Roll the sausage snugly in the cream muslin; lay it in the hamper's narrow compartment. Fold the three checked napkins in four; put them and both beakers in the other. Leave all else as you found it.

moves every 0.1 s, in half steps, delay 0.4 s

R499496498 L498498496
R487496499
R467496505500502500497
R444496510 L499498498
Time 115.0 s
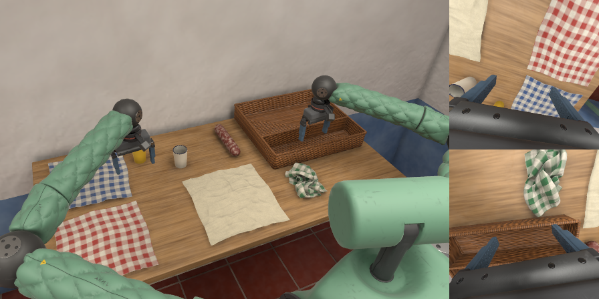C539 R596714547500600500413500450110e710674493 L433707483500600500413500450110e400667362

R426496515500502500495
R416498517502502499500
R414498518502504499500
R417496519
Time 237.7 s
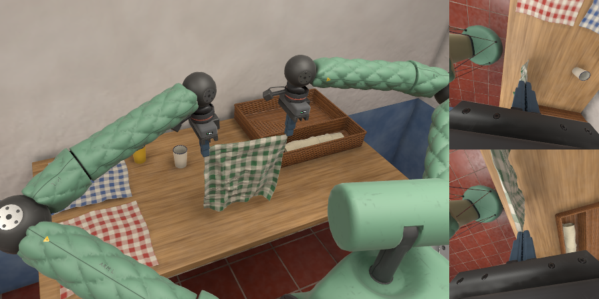C539 R558668486499600499466500594001e683629497 L494668457507600503460500592002e406644367

hold
hold
hold
hold
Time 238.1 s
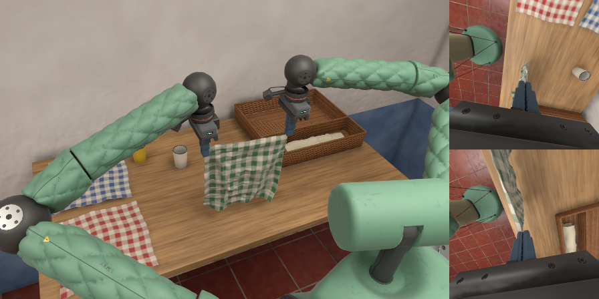C539 R558668486499600499466500594001e683629497 L494668457507600503460500592002e406644367

hold
hold
hold
hold
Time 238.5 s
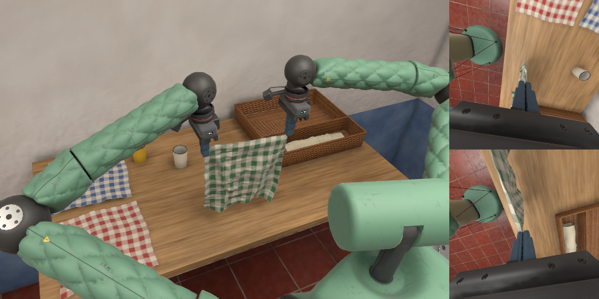C539 R558668486499600499466500594001e683629497 L494668457507600503460500592002e406644367

hold
hold
hold
R501508502 L496506500499500503500
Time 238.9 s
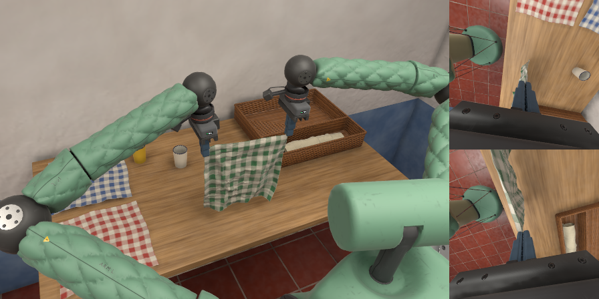C539 R558668486499600499466500594001e683629497 L494668457507600503460500592002e406644367

R500518504 L495516504498500505500
R496528512e489510509 L493526509498500505500
R495534519e487512510 L490532517498500505500
R491536525e484516513 L486536523e502518516
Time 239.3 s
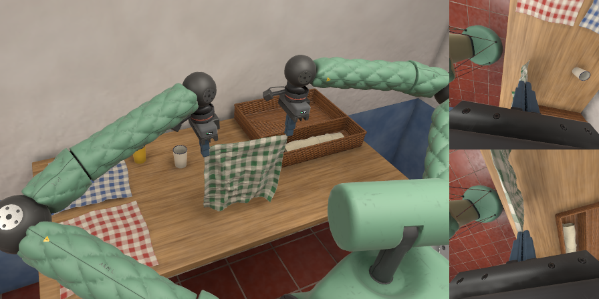C539 R558669486499600499466500594001e683629497 L493669457507600503460500592002e406644367

R487538531 L482538529e502518516
R484538539 L478536535
R481538543 L475538540
R480538545 L475538545
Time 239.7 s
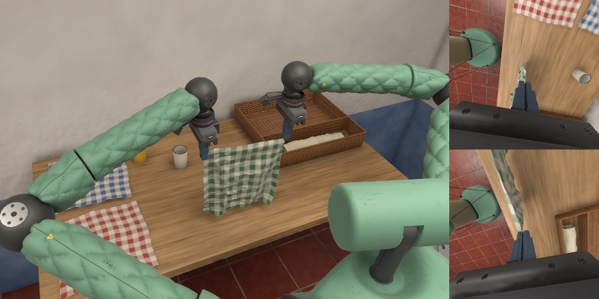C539 R556676490500600499466501594001e682632498 L492676462503600501460501592002e407646370

R481538544 L477536544
R483536544e472518516 L478536541
R483538544e471514514 L477536540
R481538543 L477538540
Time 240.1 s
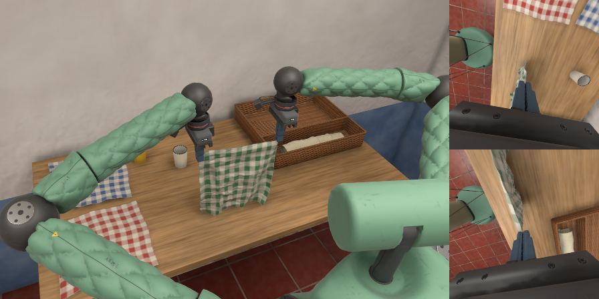C539 R552684499500600499466501594001e678636501 L488684471504600501460501592002e407651374

R481538543 L475538540
R481538544 L476536542e509520527
R483536544 L478536541
R483536544 L477534540
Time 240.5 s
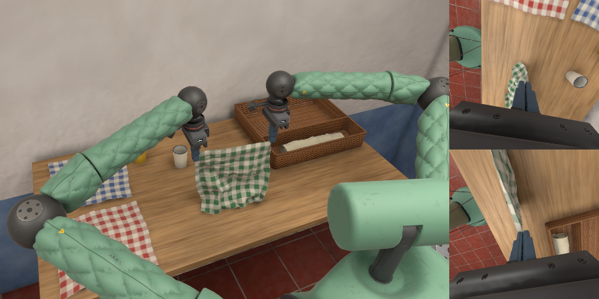C539 R548693508500600499466501594001e674639504 L484693480504600501460501591002e408656378

R483532542 L477532540
R483532542 L477532540
R484530541 L477530538
R484530539e464514513 L478528537
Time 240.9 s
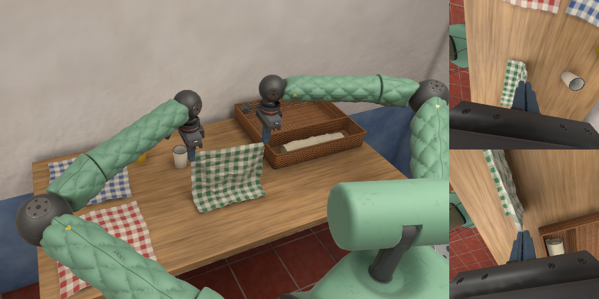C539 R544701518500600499466501594001e670643506 L480701489504600501460501592002e410659383

R484528539 L478526537
R485524537 L479524533
R487522531 L482522529e512516523
R490516523 L485516521e511512521
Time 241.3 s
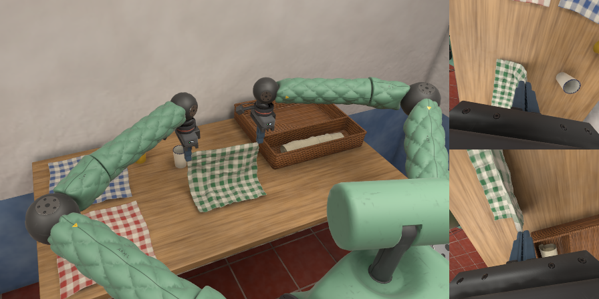C539 R540708527500600499466501594001e665646509 L476708498504600501460501592002e412663388

R494508518 L489508515e509512518
Le508512514
R501498502 L496498500
hold
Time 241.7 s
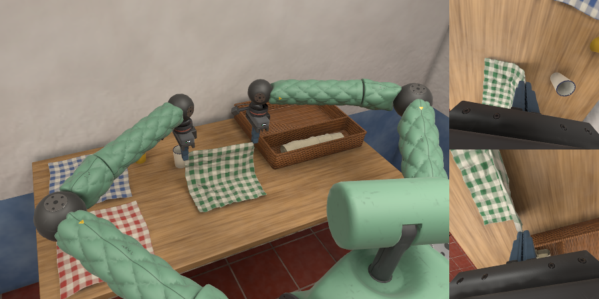C539 R537714534500600499466501594001e661648510 L472714505504600501460501592002e414665391

R502496499
hold
hold
hold
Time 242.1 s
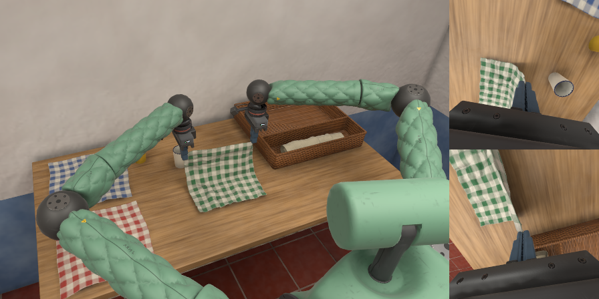C539 R536714535500600499466500594001e661649510 L472714506503600501460500592002e414666392

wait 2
R507498486502500499500 L503496492501500502500
R514498471504500500500 L512498487503502503500
R520500455506500500500 L521500478504502505500
R521502446506500500500 L526504474504502505500
R520506444505502502500e514500497 L526508470504504505500
R521508446505500502500 L526512468504504505500e495506493
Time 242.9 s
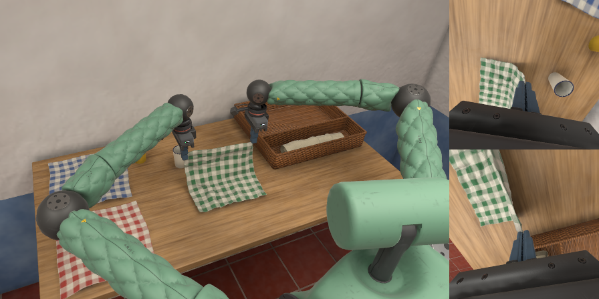C539 R537715533499600500465500594001e663649510 L473715506503600501460500592002e414666392

R520512444508500503500 L525516462506502504500e494506490
R519516447510500503500 L523518460509502505500
R518520449510500504500 L519522456510500504500
R516524450510500504500 L518526454512500504500
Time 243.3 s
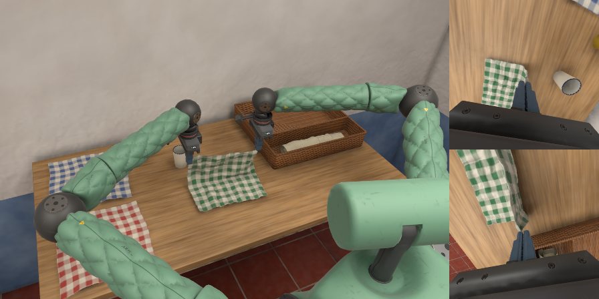C539 R541716523498600505466495594001e669648508 L478717500499600505462495592002e412666389

R518532454510500504500 L516530450512500504500
R517534456512500504500 L517534452510500504500
R516534459513500505500 L515534457511500506500
R515534462513500505500e503510503 L515534462513500505500e490518476
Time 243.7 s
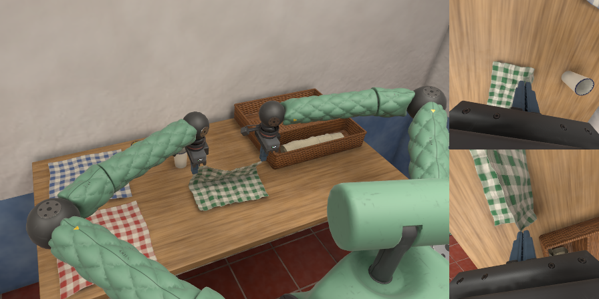C539 R545720512495599512466487593001e674649507 L483721492495599512463488592002e409668383

R513534464513500505500 L514534466515500505500
R510534468513500505500 L510534468515500505500
R510538472513500505500 L510538472513502505500
R508536477513500505500 L508536477513502505500
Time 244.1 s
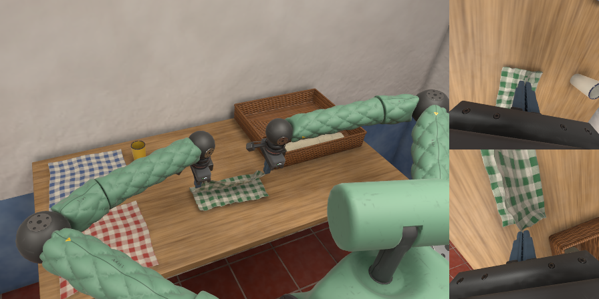C539 R549728503492597521467478592001e677652506 L486729483492598520464478590002e406671377

R506534482513500505500 L506532482513500505500
R505530487513500505500 L505530485513500505500
R503522490510500504500 L503524490510500504500
R501514493507500501500 L502514495508500503500
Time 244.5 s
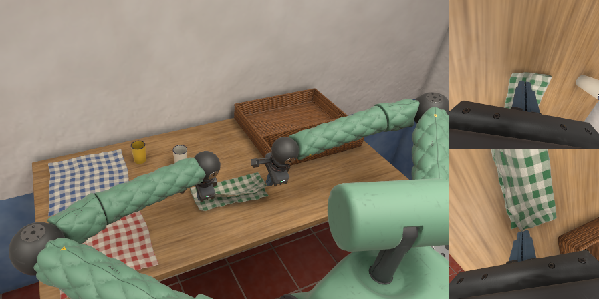C539 R551736497488594530468467589001e677656507 L489737477488595530465467588002e404676373

R500506496e489502505 L501506497
Re493498503
hold
hold
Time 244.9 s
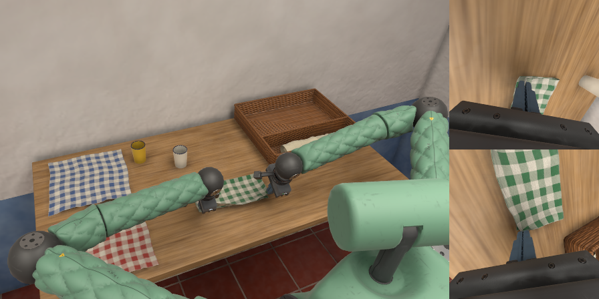C539 R552743495485591538469459586001e677659508 L489744474485591538466459585002e403680372

R496498506 L496500506
R495500513 L495502513
R496500510 L496500510e505498511
hold
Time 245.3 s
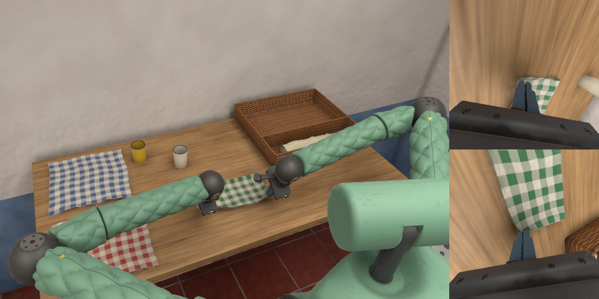C539 R552744495485591539469458585001e676659508 L489744474485591539466458584002e403680372

hold
hold
hold
R499498498 L499498498
